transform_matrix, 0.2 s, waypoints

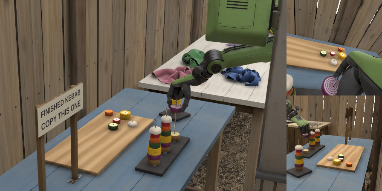R 268 -259 150, 11 25 -96, 91 -42 0, 26, tips 15 17 124, 15 73 125, 7 45 63, -10 43 56. Base. Camera -91 1356 802, 27 -90 -35, -95 -30 3
matrix: 0.402 0.909 0.111 0.268 0.875 -0.417 0.246 -0.259 0.270 -0.001 -0.963 0.150; gripper: 0.026; thumb: 0.015 0.017 0.124; index: 0.015 0.073 0.125; middle: 0.007 0.045 0.063; ring: -0.010 0.043 0.056
base: 0.000 0.000 0.000

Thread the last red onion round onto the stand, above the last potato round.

matrix: 0.444 0.882 0.160 0.268 0.830 -0.471 0.298 -0.259 0.338 0.000 -0.941 0.107; gripper: 0.011; thumb: 0.016 0.027 0.122; index: 0.016 0.064 0.124
